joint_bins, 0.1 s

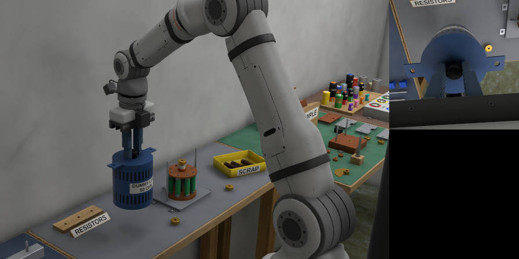R joints 23 29 96 0 55 -11, 568 -214 1040, 0 0 -100, -21 -98 0, 23. Torso joints 541. Camera -109 852 1603, 40 -84 -37, -90 -44 4

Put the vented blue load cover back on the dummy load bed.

135 129 119 128 136 121 1 128
